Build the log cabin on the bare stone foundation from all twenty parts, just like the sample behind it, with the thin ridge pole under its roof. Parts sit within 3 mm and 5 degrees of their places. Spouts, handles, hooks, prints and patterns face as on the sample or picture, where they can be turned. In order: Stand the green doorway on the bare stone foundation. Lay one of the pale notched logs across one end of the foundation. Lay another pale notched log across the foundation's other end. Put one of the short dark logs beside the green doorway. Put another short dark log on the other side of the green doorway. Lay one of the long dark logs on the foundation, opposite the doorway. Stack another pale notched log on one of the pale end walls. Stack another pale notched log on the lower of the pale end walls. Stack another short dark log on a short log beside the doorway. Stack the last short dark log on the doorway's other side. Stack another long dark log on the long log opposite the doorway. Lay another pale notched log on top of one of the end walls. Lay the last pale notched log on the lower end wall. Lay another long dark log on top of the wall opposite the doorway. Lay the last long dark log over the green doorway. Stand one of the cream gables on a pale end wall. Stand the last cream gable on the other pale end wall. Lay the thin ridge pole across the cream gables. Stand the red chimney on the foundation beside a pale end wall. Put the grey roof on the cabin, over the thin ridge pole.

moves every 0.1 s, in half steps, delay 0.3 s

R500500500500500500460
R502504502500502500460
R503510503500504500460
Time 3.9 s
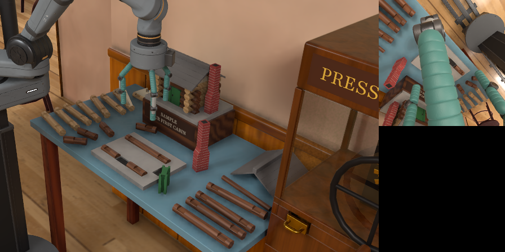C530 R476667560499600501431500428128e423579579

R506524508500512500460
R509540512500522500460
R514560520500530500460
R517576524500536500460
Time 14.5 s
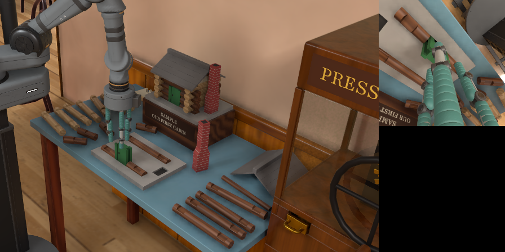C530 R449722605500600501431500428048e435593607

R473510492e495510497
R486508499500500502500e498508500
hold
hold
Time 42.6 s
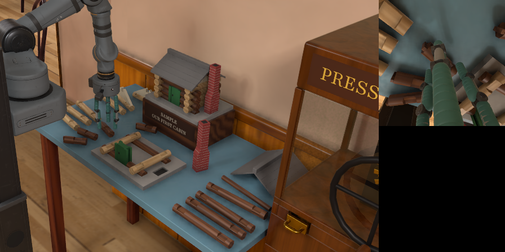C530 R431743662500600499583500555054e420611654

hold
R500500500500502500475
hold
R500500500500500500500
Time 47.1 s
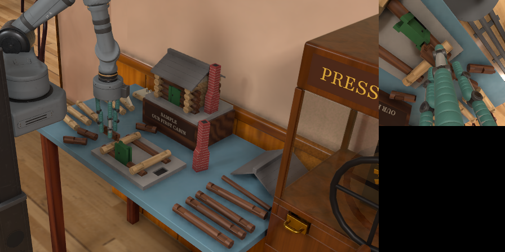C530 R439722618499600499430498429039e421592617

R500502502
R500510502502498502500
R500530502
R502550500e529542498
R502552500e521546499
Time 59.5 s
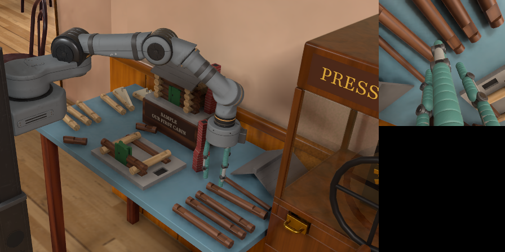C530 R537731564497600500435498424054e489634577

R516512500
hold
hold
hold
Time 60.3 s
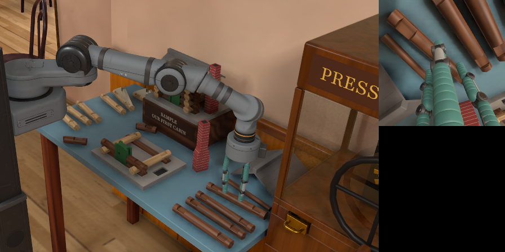C530 R548737560498600500436499423054e494646571

R502524502
R502520500
R500520502
R500522500
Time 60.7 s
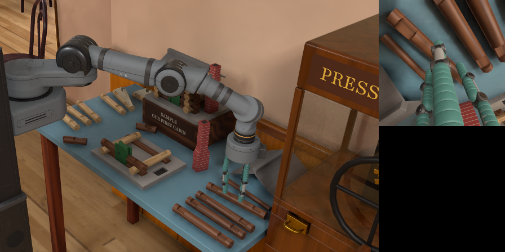C530 R548739560498600500437499423054e494648571

R502522500
R502518498
R500512500
hold
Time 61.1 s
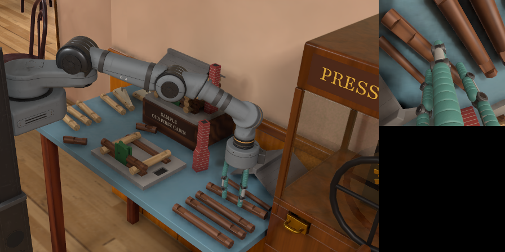C530 R548744560498600500437499422054e494651570

hold
hold
R500500498
R500500498500500500475
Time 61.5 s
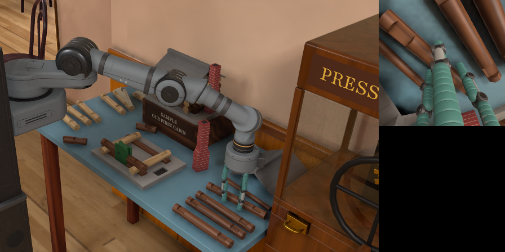C530 R548746560498600500437499423054e494654569

hold
hold
hold
hold
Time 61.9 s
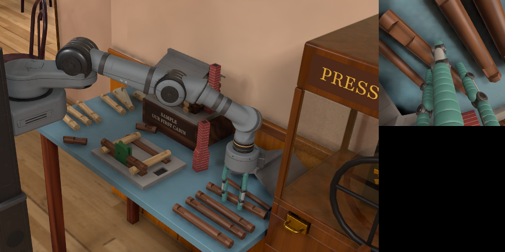C530 R548746560499600500437499423051e494654569

hold
hold
hold
R500496500
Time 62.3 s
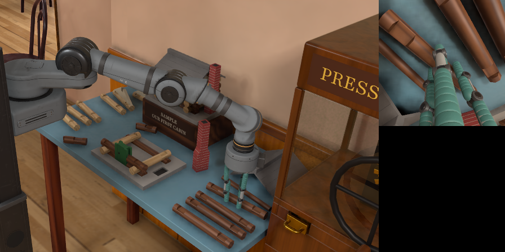C530 R548746560499600500437499423039e494654569

R500488500
R493474503
R480458506e498428520
R458452513500502502500
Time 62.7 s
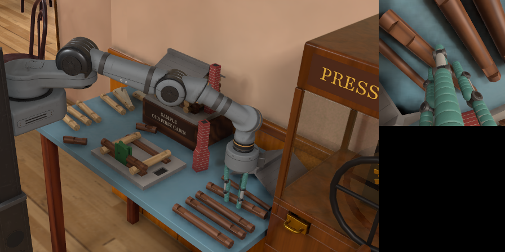C530 R548746560498600500437499423039e494654569

R434452520
R418458529
R403462538500502502500
R395468546
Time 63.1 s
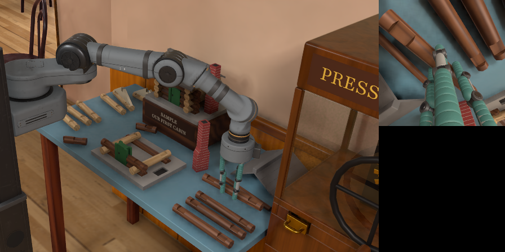C530 R543737562499600501436500423039e492641573

R394472552499504504500
R397476559
R399480565499502504500
R404486573499502504500
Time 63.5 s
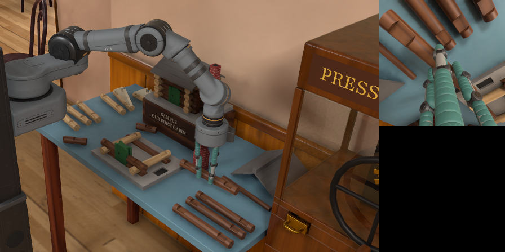C530 R519729572500600501435501424039e475618586

R408492580499504504500
R413500585
R420506591500502502500
R424508593500502502500
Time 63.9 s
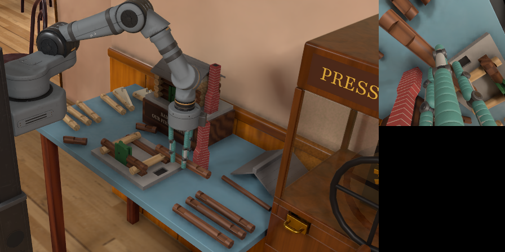C530 R498725587499600500433500426039e461607597

R428510599502504502500
R436514600
R445516598500502500500
R455518588500502500500
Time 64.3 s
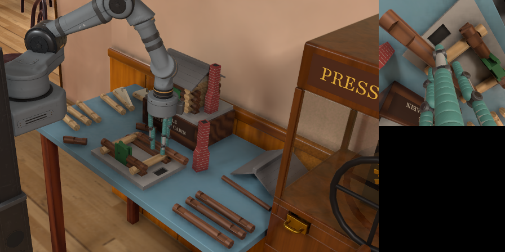C530 R481727607499600500431499427039e451603610

R469516563
R484512533
R495506513
hold
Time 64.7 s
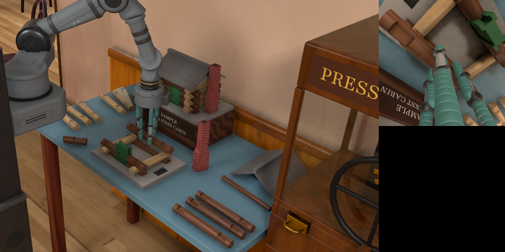C530 R472730624498600499431498428039e446603621

hold
hold
R502504498500500502500
R502508498
